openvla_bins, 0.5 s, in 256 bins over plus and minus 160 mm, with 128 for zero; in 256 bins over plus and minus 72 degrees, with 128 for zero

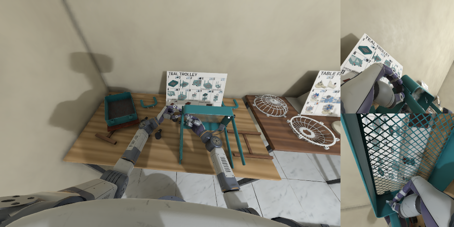R 98 12 693, -82 -57 -10, 12 -34 93, 0, tips 16 38 124, 16 52 126, 7 44 64, -10 42 58, -21 41 53. L 54 -5 688, 100 6 -6, -7 97 -24, 17, tips 14 -29 125, 24 -62 125, 6 -61 125, -10 -43 56, -22 -42 51. Base. Head 5 49. Camera 679, 0 -65 -76

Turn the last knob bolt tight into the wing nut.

128 128 128 128 128 128 0 128 128 128 128 128 128 128 128 128 128 128 128 128 128 128 129 128 128 69 124 132 71 128 131 128 128 125 128 128 125 128 128 128 128 128 128 128 128 128 128 128 128
